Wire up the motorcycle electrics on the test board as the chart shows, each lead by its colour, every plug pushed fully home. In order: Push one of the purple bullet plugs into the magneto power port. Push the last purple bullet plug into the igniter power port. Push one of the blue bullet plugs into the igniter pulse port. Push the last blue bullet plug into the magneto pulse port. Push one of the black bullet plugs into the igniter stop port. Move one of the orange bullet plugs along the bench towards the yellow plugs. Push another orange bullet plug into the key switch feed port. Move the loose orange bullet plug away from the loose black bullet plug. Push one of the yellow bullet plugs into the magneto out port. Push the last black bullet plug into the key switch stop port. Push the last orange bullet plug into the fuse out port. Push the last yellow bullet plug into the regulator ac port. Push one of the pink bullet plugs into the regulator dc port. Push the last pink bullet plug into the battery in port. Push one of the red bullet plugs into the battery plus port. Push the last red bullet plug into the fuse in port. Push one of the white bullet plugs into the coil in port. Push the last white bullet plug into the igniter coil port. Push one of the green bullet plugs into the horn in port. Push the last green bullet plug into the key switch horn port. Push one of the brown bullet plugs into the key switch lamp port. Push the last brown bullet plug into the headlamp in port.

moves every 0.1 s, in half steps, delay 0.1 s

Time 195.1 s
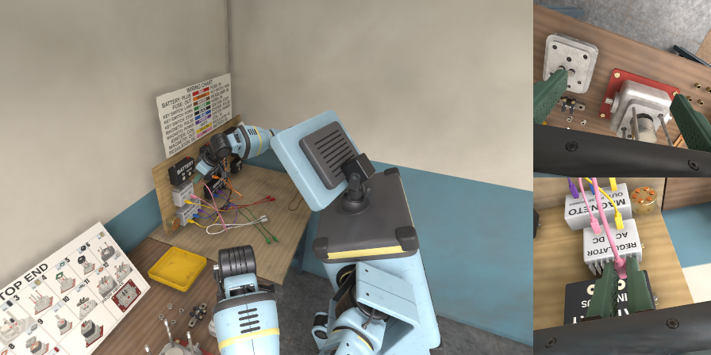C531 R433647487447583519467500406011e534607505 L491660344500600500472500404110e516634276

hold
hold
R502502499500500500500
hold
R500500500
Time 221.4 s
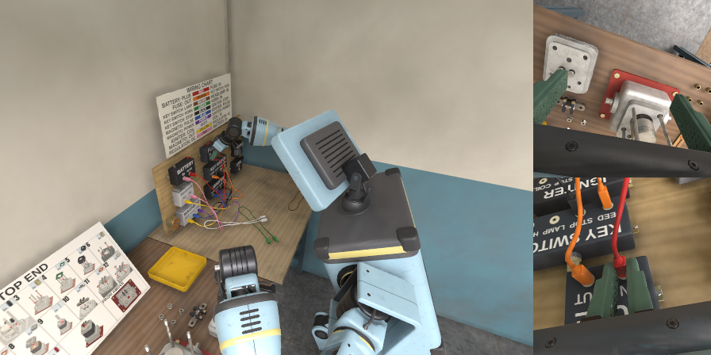C531 R442649543447582521463500407011e547618526 L492660343500600500472500404110e516634276

R504498499501500502500
R506498498
R506498498500500500515
hold
hold
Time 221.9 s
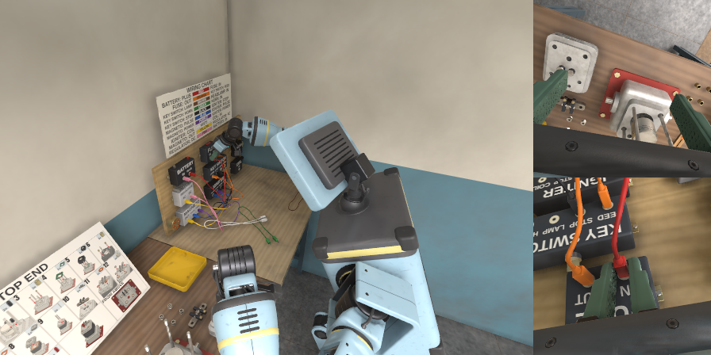C531 R442650543446581522463500407022e548618527 L491660344500600500472500404110e516634276

hold
R500500500499500498500
R506488498497500492500
R511476494496500488500e487480480
R512472493495500484500e479478471
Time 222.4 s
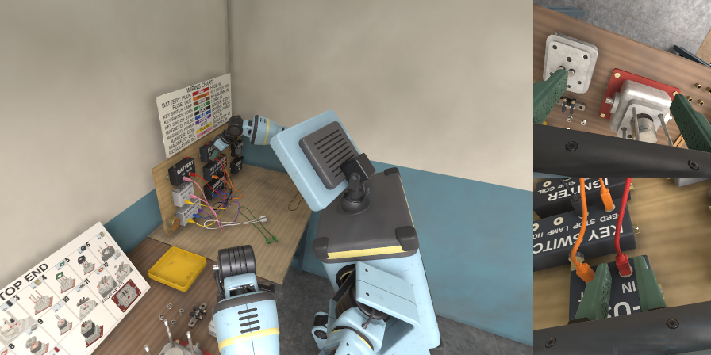C531 R443647542449583520463500407026e548617526 L492660344500600500472500404110e516634276

R515476496492500481500e473484466
R513482494492500481500
R512488496494500479503
R510492497494500482500
R508494497496500488500
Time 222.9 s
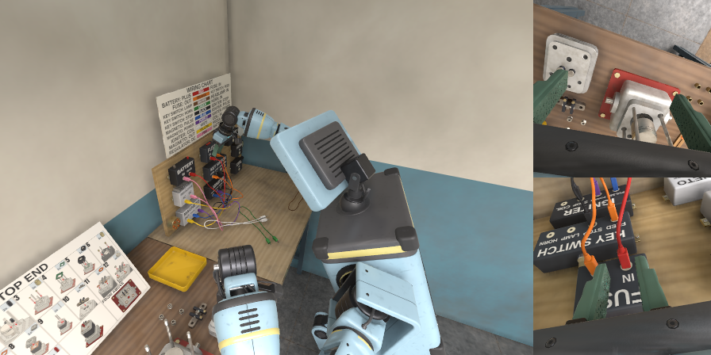C531 R447642541464592514463500407029e540613517 L492660344500600500472500404110e516634276

R504496499498500494500
hold
R500500500
hold
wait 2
R518496494
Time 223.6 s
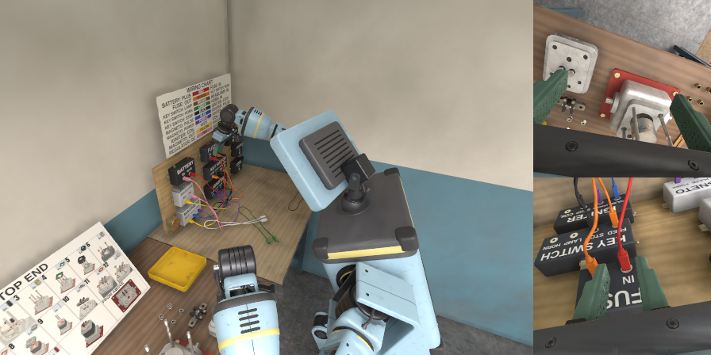C531 R448642540468594513463500407029e536613512 L492660344500600500472500404110e516634276

R537492486
R558488480
R571486474e577480562
R580484469
R585484466499498498500
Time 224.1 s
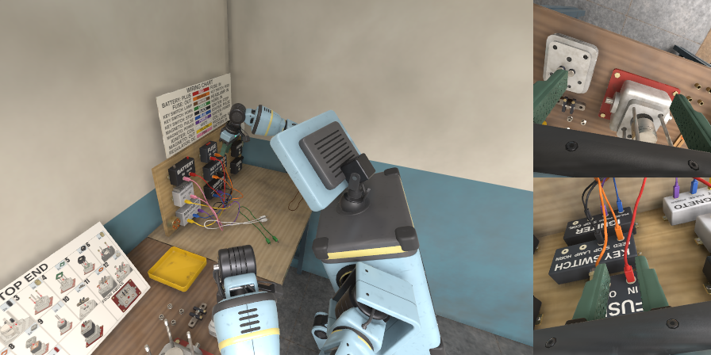C531 R459639536467594513463500407029e551610525 L492660344500600500472500404110e516634276

R580484469
R573484473
R554488478
R536492484e527492509
R519496492e512492503
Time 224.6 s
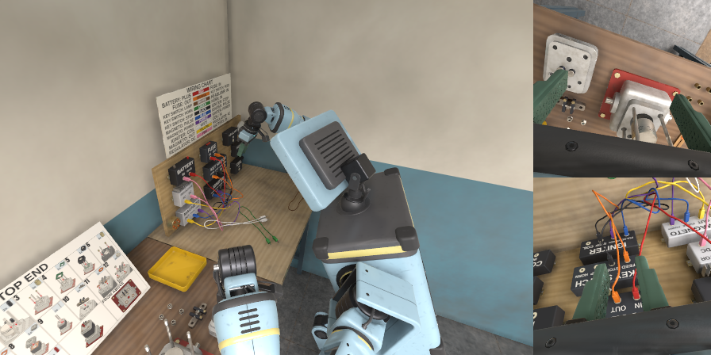C531 R478635528467594513463500407029e568609535 L492660344500600500472500404110e516634276

hold
hold
hold
hold
B501496502
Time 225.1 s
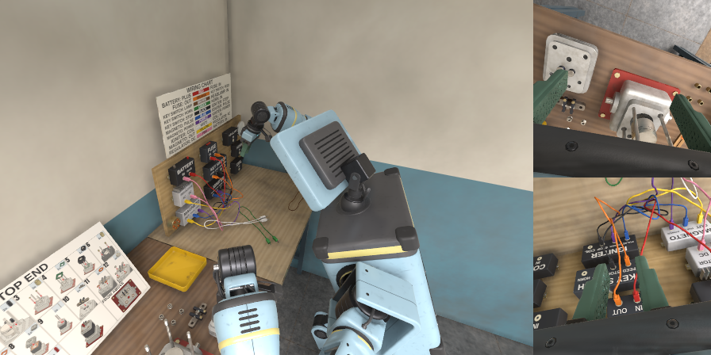C531 R481634527468594512463500407029e570608536 L492660344500600500472500404110e516634276

B503489506
B505481510
B506474513
B507470515
B507470516
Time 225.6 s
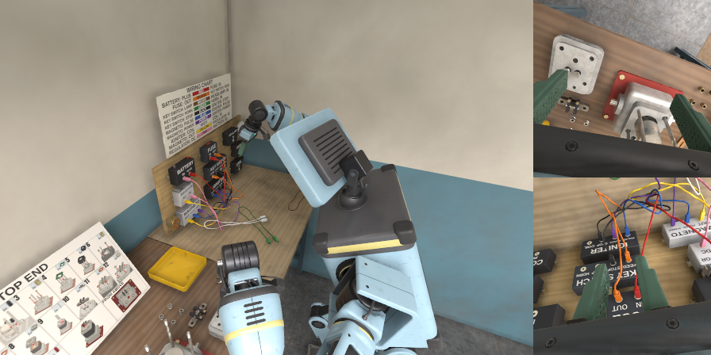C531 R478634531467594512466500406029e567608543 L493660348500600500475500403110e520634281

B506473515
B505478512
B504486508
B502494503
hold
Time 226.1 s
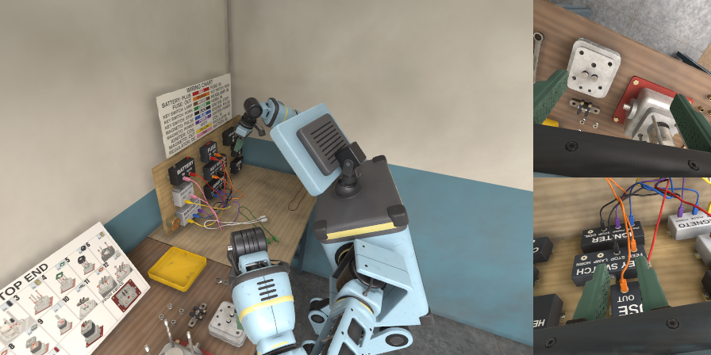C531 R472634540467594510471499404029e560608555 L497660358500600500480500402110e526634291

hold
hold
hold
hold
hold
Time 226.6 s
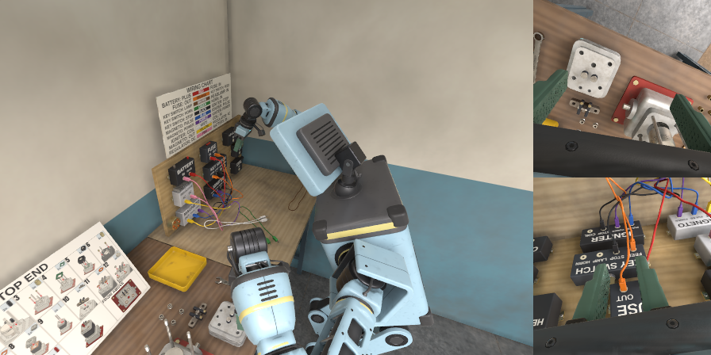C531 R472634539467594510470500404029e560608555 L497660357500600500480500402110e526634292

hold
R523506487500490500500
R546514476500476500500e531528528
R570522465501464502500e546538536
R585528455501454502500
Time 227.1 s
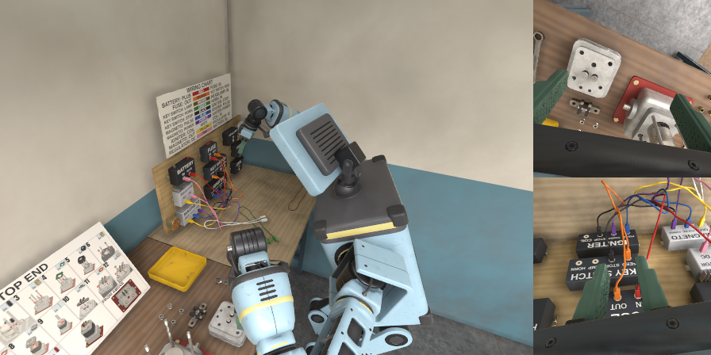C531 R478636536466594506482500402029e564611558 L496660357500600500480500402110e526634292

R593530449500448500500
R596530445498446501500
R594532446498444501500
R591534448500442500500
R577536453499440498500
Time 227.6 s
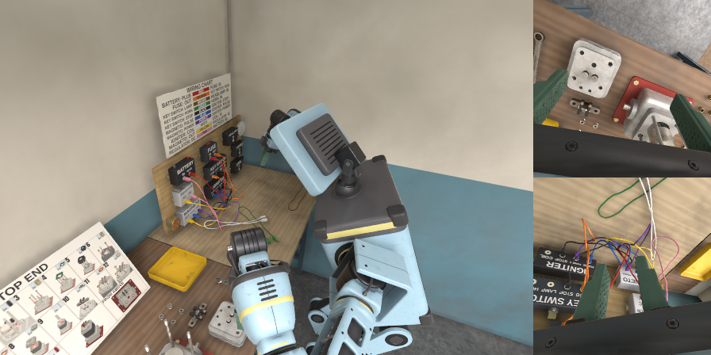C531 R503644522465593489531501405029e581622566 L497660357500600500480500402110e526634292

R559536458497438499500
R534536468497438499500
R513534477497438499500
R501534480497438499500
R499534481498438501500
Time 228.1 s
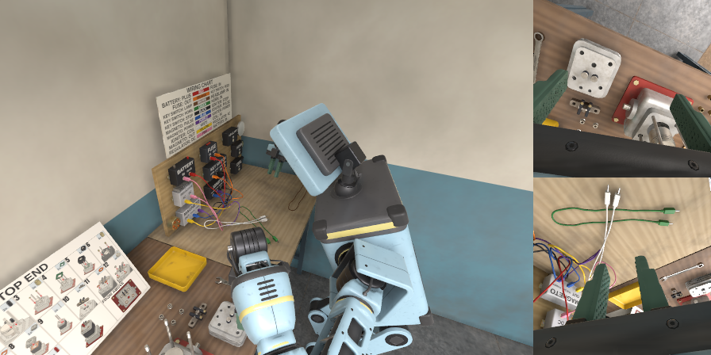C531 R514654512476593471578500437029e588630569 L497660357500600500480500402110e526634292

R499536484498438501500
R498534487498438501500
R500534486497438499500
R498534487497438499500e468500495
R498534487498438501500e464498493
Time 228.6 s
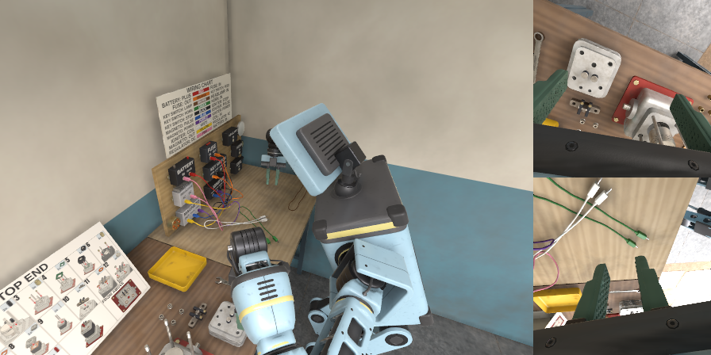C531 R514664508497592461600499491029e581632568 L497660357500600500480500402110e526634292

R499534488498438501500e461502492
R500536490497438499500e453506488
R500534490497438499500e452504486
R499534488498438501500e451502485
R499534491498438501500e452498482
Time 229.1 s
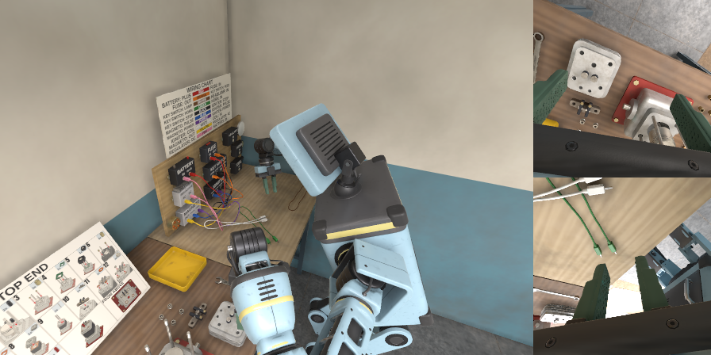C531 R513673505520591464588500548029e569632566 L497660357500600500480500402110e526634292

R497534492499438498500e450502480
R497534492499440498500e448506477
R498536494500440500500e454508478
R497534495500438500500e452510475
R492536496499438498500e449512471
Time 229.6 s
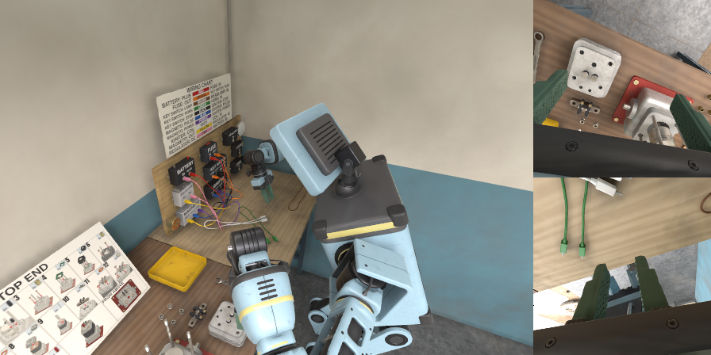C531 R513683503538591480546500589029e556633560 L496660357500600500480500402110e526633292

R488536496499438498500e451512470
R483534497500438500500e452510468
R480534499500440500500e457508469
R474534501499440498500
R471536500501438497500
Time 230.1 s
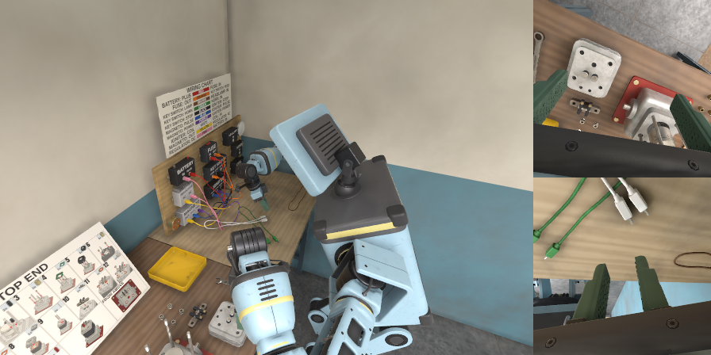C531 R509692502544590505489500599029e543636552 L496660357500600500480500402110e526634292

R473536499502440499500e461494464
R474530501500446500500e469484468
R478522500500458500500e481492479
R486516500500472500500
R493508500500486500500
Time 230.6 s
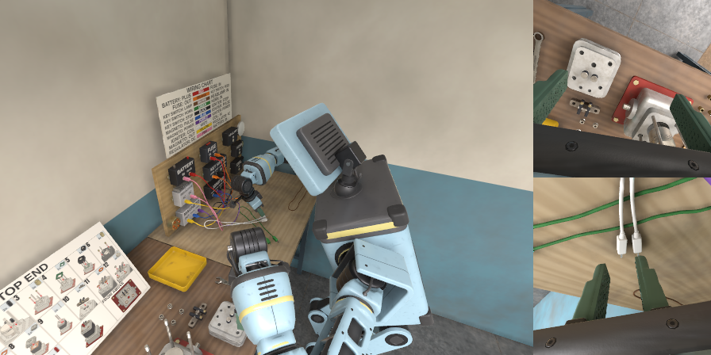C531 R502700502538589525444500583029e534636544 L497660357500600500480500402110e526633292

hold
hold
hold
hold
R496506498496506505497
R492514498492514510500
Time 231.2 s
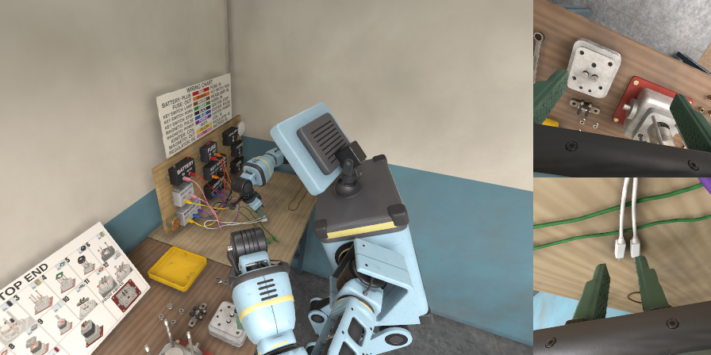C531 R501701502537589526441500581029e533637543 L497660357500600500480500402110e526633292

R491520497492520513500
R488522496493522514500
R487522495491522516500
R487522495491522516497
R491526497491518516500
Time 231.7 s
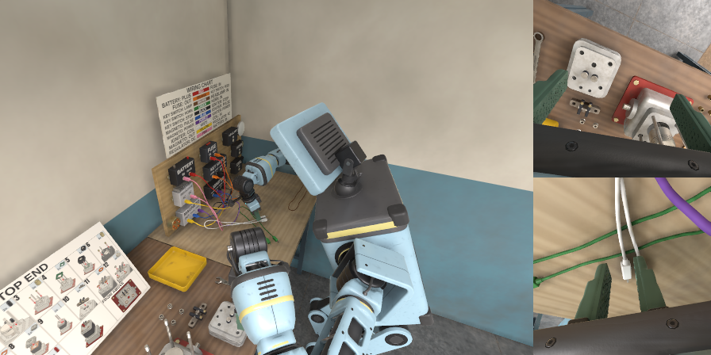C531 R498707501528595513458500591023e536640547 L496660357500600500480500402110e526633292

R497530499493514514500
R511524505495508511500
R526518509
R535510513500500500500
R541502514504500495500e517494515
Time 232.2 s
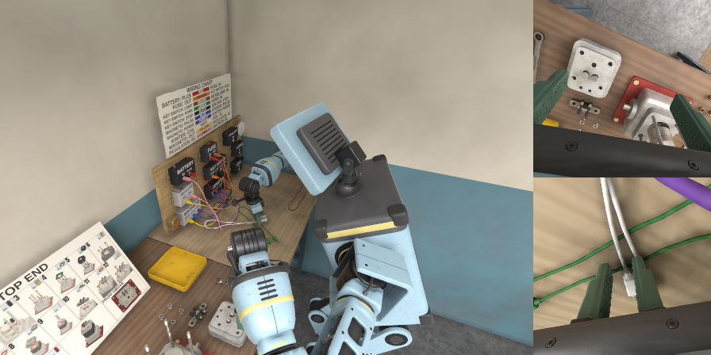C531 R501713502520598507466501594023e542643552 L497660357500600500480500402110e526633292

R532500512505500487500
R519500507507500478500
R507498503509500474500
R504498502511500473500
R501498502511500473500
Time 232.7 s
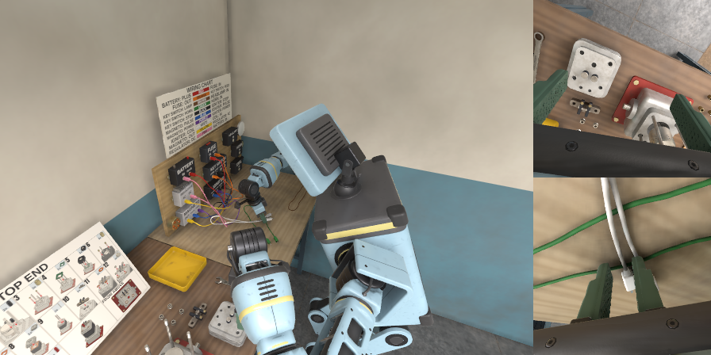C531 R507713504536592513466500594023e541643551 L496660357500600500480500402110e526634292

R503498501511500473500
R503498501509498477500
R501498502506498484500
R500500500502500492500
hold
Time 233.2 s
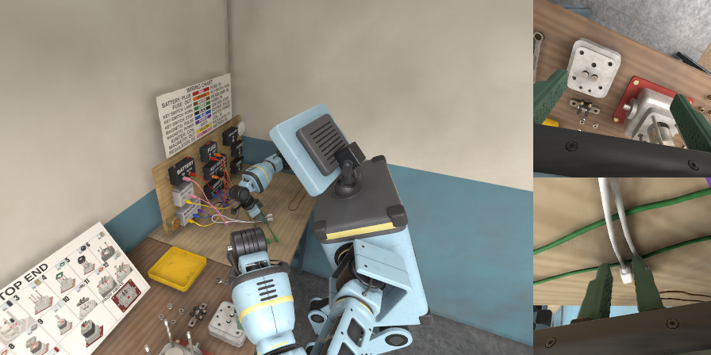C531 R507712504553582520465500594023e533645544 L496660357500600500480500402110e526634292

R500500500500500500500
hold
hold
hold
hold
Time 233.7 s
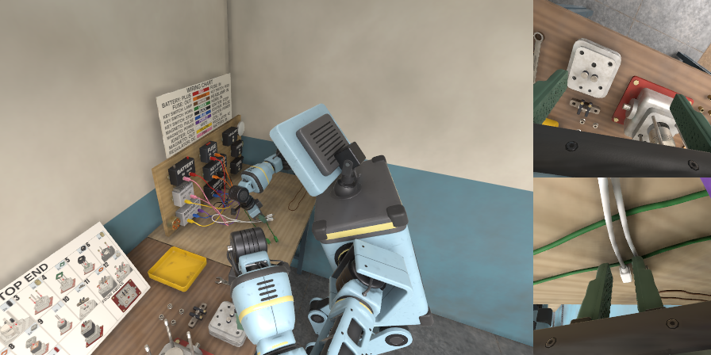C531 R507712504554582520466500594023e533645543 L497660357500600500480500402110e526634292

hold
R511500502
R521502505
R524502508
R526500506e515492514
